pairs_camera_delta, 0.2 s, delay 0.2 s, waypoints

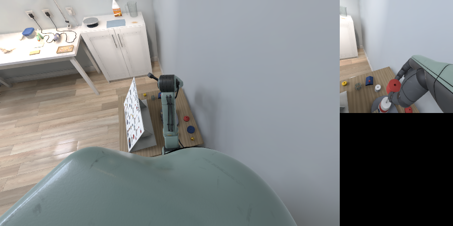R -8 -140 770, -26 34 91, 60 -68 42, 21, tips 19 28 148, 20 83 150, 8 54 76, -13 51 67. Base. Head 35 58. Camera 1609, 0 -53 -85

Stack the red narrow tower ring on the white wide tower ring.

position x=+0 y=+8 z=+13 rotation rx=+0.0 ry=-0.1 rz=-0.1 grip=-16 thumb thumb_x=+1 thumb_y=+12 thumb_z=-3 index index_x=+2 index_y=-13 index_z=-3 middle middle_x=+0 middle_y=-1 middle_z=+1 ring ring_x=+0 ring_y=+0 ring_z=+0 | base forward=+0 left=+0 turn_left=+0.0 | head pan=-0.1 tilt=+0.0
